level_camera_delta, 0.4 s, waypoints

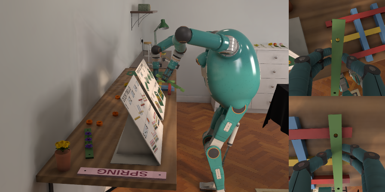R 93 546 2435, 1 100 1, 7 -1 100, 16, tips 0 -17 145, 12 16 146, -12 16 145. L 151 469 2126, -37 91 19, 41 -3 91, 16, tips 0 17 145, 12 -16 146, -12 -16 146. Base. Camera 582, 0 27 96, 100 -1 0

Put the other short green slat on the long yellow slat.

R500511500500500500485t500519492i500484494m500482492 L500500500500500500486t500482492i500514495m500514495 B500500500
